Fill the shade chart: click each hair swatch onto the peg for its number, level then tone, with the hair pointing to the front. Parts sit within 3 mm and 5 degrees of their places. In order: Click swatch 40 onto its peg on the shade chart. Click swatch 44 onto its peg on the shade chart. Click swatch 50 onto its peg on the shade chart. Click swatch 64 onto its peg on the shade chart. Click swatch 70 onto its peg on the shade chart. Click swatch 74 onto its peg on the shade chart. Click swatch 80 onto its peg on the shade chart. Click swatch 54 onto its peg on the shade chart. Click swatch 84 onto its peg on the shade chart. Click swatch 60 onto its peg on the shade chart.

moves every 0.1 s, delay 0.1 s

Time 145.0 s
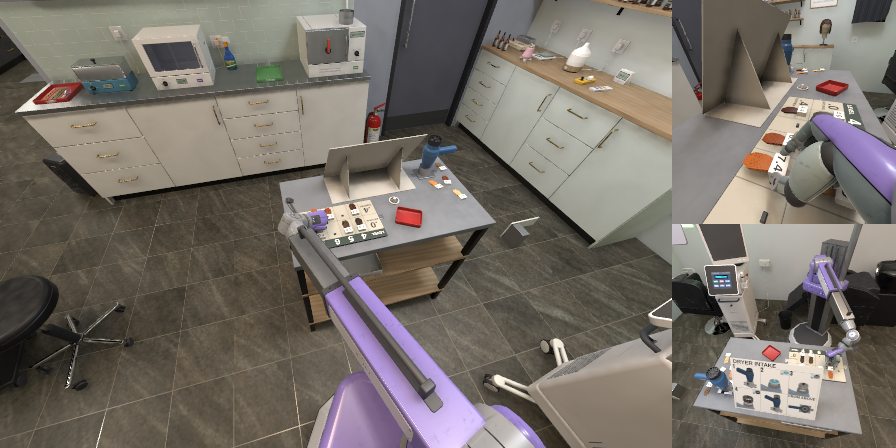C550 R481695422483578560596501527007t514529622i515569623m507532570r492529564l483531556e476652360 E520550

R502499500
hold
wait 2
R500500499500501499500
R500502499499502498500
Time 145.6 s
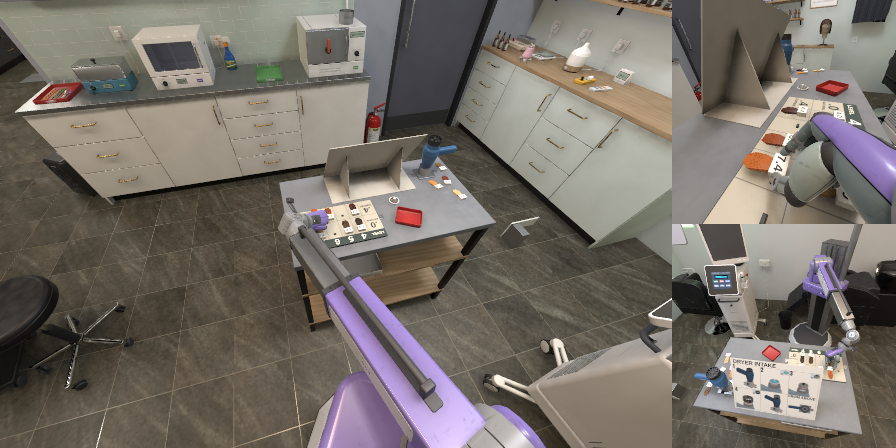C550 R481695422483578560596501527007t514529622i515569623m507532570r492529564l483531556e476652361 E520550

R500503499
R500503499
R501503499
R501503500
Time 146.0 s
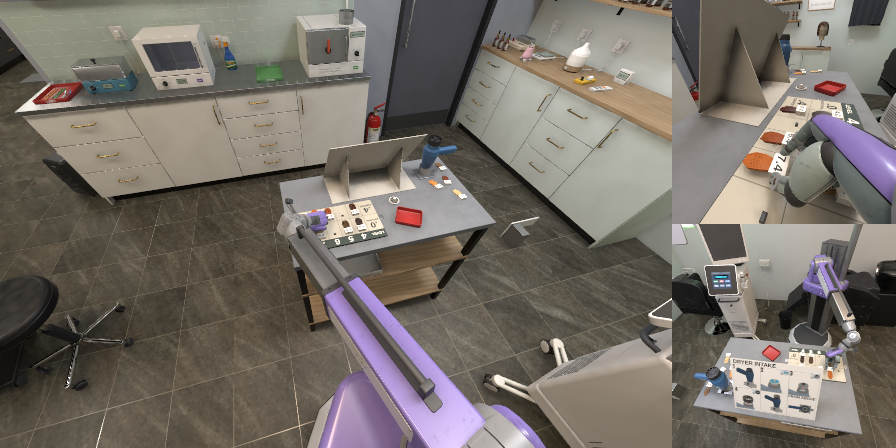C550 R481696422485579560597499525007t514529622i515569623m507532570r492529564l483531556e475653361 E520550

hold
hold
hold
R501502499
R501505499
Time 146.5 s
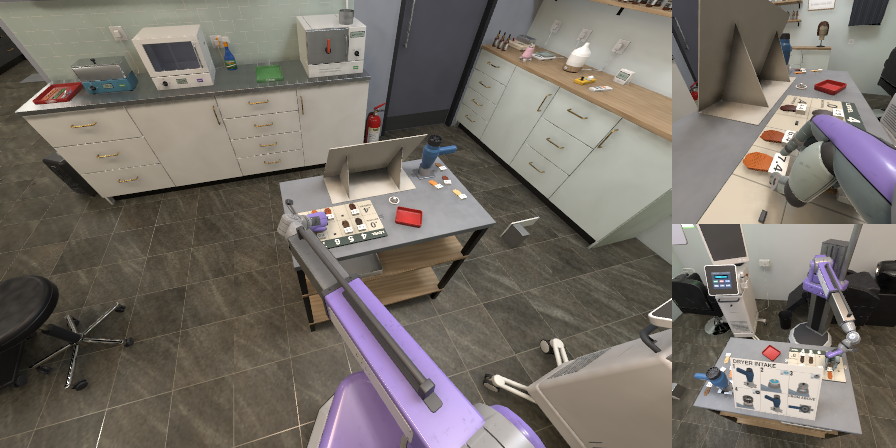C550 R481697422485579560597499525007t514529622i515569623m507532570r492529564l483531556e475654361 E520550

R500507499
R500508500
R500509500
R501509500
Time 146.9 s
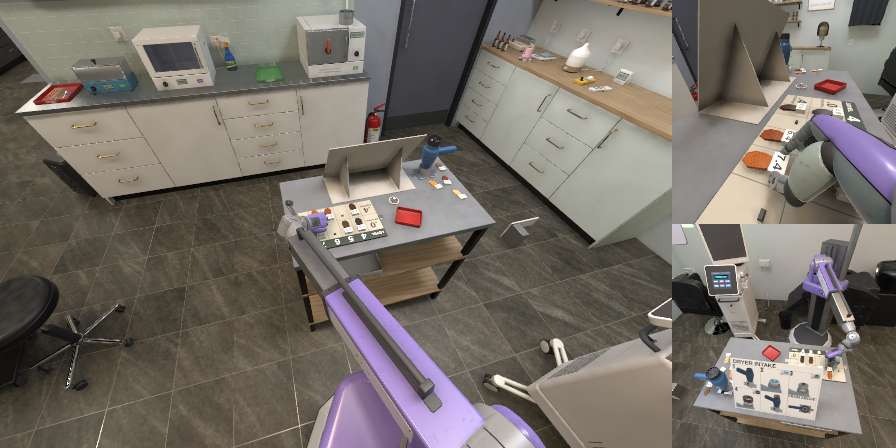C550 R481698422485578560597499525006t516530621i516570623m507532570r492529564l483531556e475655362 E520550

R501509501
R501508501
R501504501
R501500501
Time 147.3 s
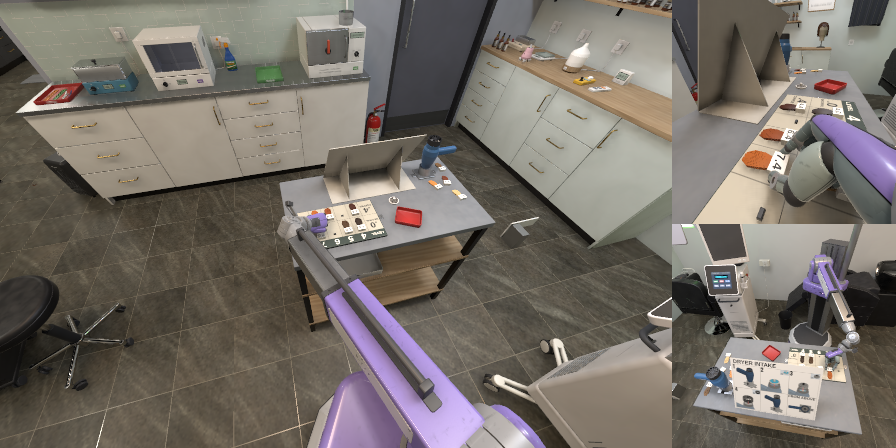C550 R481698422485578561597499525006t517530621i516570623m507532570r492529564l483531556e475656362 E520550

R501497501
R501495500
R501495500t506540478
hold
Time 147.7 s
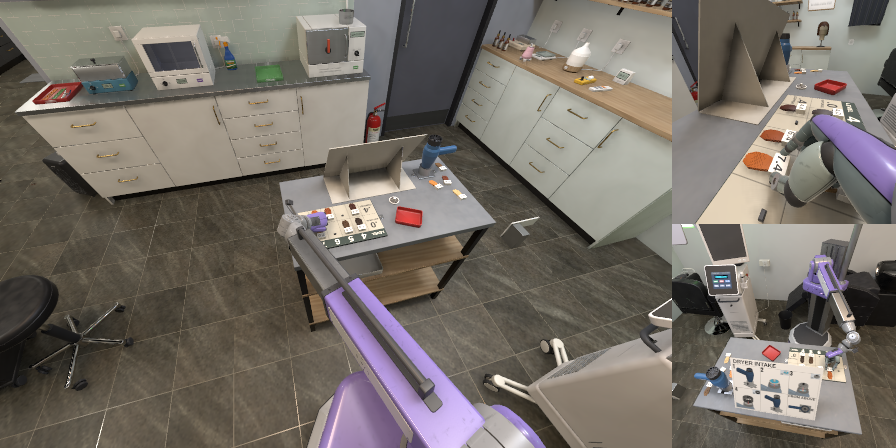C550 R481697422485579560597499525007t515530621i515570623m507532570r492529564l483531556e475654361 E520550

hold
R501498499
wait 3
Rt506535482i506463486
Rt502516495i502484497
Rt500499500i499500500r499500500
Ri499501500r500500499
Rr501500500
